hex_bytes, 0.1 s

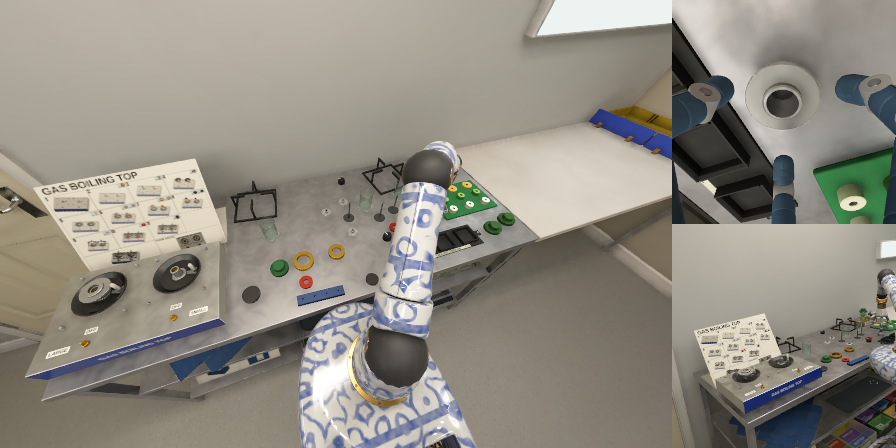R 356 677 597, 0 100 0, 57 0 82, 79, tips 0 -47 147, 42 24 147, -41 23 147. Base. Camera 1595, 0 77 64, 100 0 0

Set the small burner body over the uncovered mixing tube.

8008008008008008008008008147F37EE7FE7F38127F27F3800800800
